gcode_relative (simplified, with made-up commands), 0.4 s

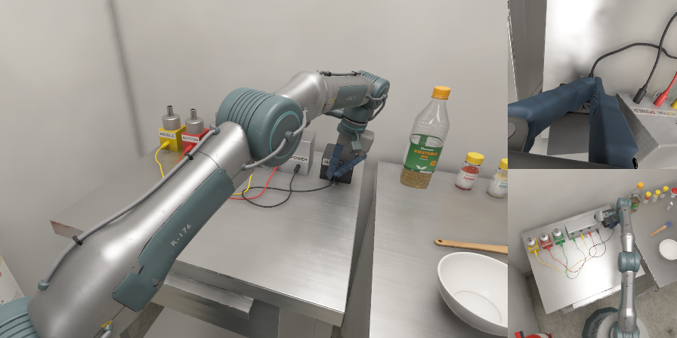R 604 -454 37, 8 18 -98, 32 93 19, 0. Base. Camera -136 -248 481, 86 2 -50, 2 -100 0

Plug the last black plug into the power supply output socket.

G91 G1 X0.4 Y0.8 Z0.6 A0.0 B0.0 C0.0 S17.0
